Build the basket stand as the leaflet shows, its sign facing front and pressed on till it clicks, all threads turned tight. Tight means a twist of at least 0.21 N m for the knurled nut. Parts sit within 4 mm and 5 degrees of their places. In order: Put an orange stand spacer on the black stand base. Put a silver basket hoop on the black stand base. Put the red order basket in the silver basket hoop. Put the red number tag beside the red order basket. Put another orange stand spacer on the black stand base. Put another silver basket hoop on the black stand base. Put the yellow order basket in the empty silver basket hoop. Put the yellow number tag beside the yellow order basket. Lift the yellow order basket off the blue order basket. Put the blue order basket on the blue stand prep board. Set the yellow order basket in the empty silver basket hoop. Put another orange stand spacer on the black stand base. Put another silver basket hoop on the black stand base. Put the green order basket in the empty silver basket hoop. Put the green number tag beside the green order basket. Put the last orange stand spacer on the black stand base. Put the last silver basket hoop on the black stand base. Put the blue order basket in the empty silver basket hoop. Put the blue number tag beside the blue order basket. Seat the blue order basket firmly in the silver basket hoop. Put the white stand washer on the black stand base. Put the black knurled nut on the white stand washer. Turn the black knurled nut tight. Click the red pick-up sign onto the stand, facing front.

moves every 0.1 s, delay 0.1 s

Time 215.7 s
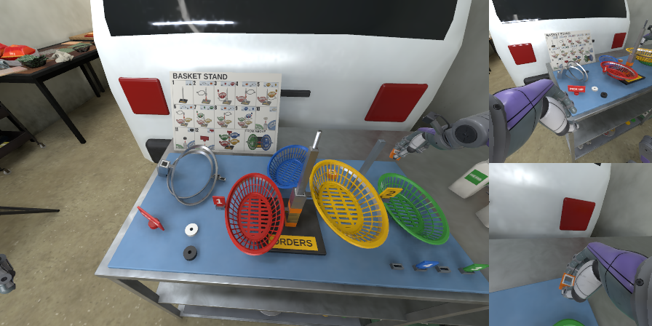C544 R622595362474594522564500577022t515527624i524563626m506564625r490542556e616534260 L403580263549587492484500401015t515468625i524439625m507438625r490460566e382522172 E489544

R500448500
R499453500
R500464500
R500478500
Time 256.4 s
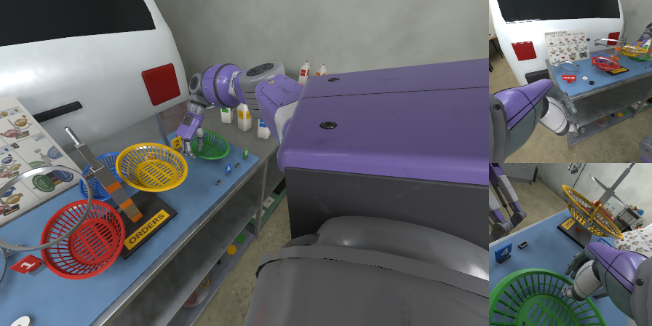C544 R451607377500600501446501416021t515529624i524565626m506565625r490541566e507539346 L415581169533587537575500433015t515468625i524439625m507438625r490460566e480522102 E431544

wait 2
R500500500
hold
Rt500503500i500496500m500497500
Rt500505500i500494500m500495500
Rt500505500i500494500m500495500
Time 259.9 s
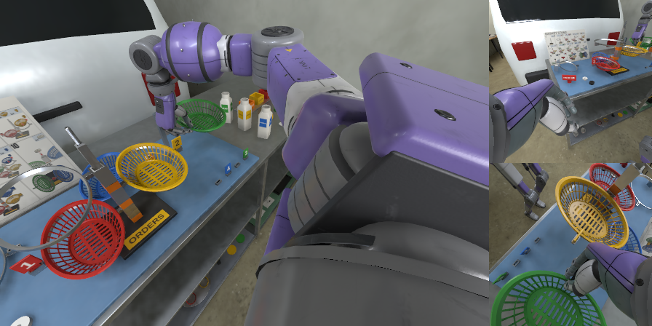C544 R451581376534577554458564436000t514538624i523551625m505552624r490542556e511524347 L415581169533587537575500433015t515468625i524439625m507438625r490460566e480522102 E431544

hold
hold
R499489501500499501500t504528487i497487494m500491495r500501499
R498477501500497501500t504529486m500490495
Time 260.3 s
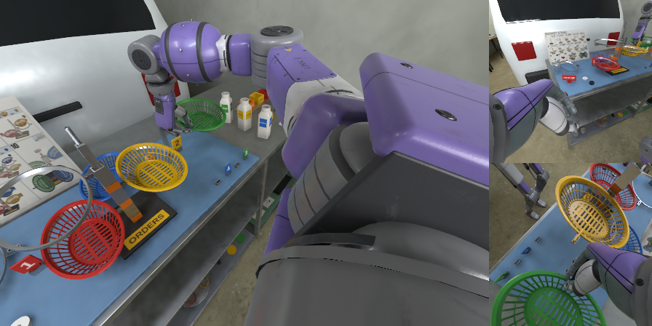C544 R451581376535576555459565436000t514539624i523551625m505552624r490542556e511524347 L415581169533587537575500433015t515468625i524439625m507438625r490460566e480522102 E431544

R498463502500495502500t504530486i497486494e500488499
R497454502500494503500e501483498
R495452499500494503500
R494455496500494502500t505531485i494490495m500488494
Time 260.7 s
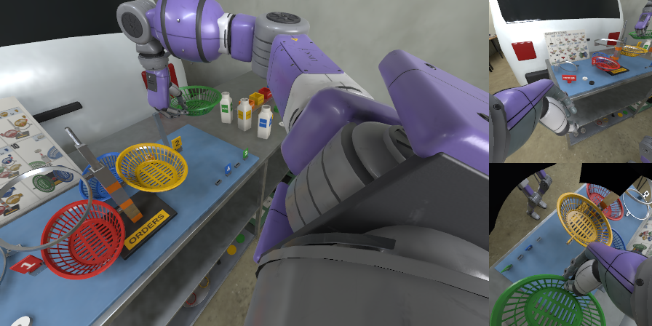C544 R449564377527577557461563433000t514538624i526547624m505552624r490543556e511519347 L415581169533587537575500433015t515468625i524439625m507438625r490460566e479522102 E431544

R492458491501494502500
R490463486501495502500
R487467480500496501500
R485473475500497501500
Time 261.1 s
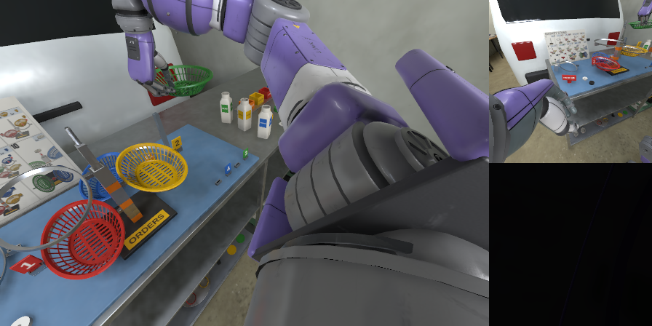C544 R445546372520578560465562430000t514539624i524549625m508552624r490543556e509513346 L415581169533587537575500433015t515468625i524439625m507438625r490460566e479522102 E431544

R482478468500497501500e487486494
R480481462e485484492
R479485459500499500500
R478487456
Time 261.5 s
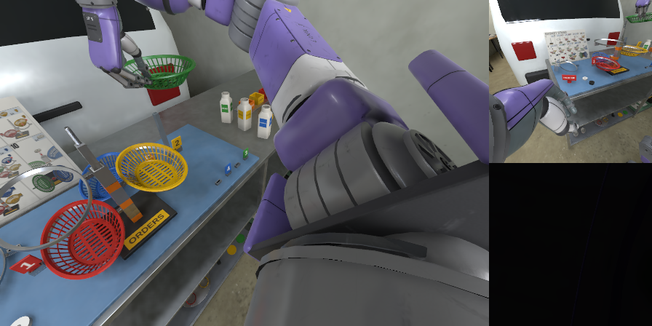C544 R437536357517578560467562429000t514539624i524549625m508552624r490543556e503507343 L415581169533587537575500433015t515468625i524439625m507438625r490460566e480521102 E431544

R477488456500499500500t506531485
R477489455
R478488455499499500500e476486485
R478488455
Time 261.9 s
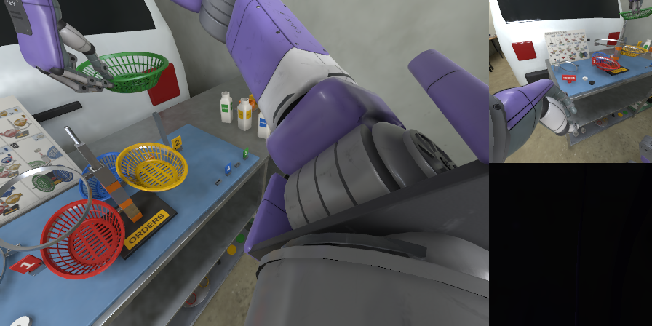C544 R428531340516578561468562429000t515539624i524549625m508552624r490543556e492502338 L415581169533587537575500433015t515468625i524439625m507438625r490460566e480522102 E431544

R477487455500499500500
R478489456500499500500
R478488456500499501500e475487476
R477488455500498501500e474486472
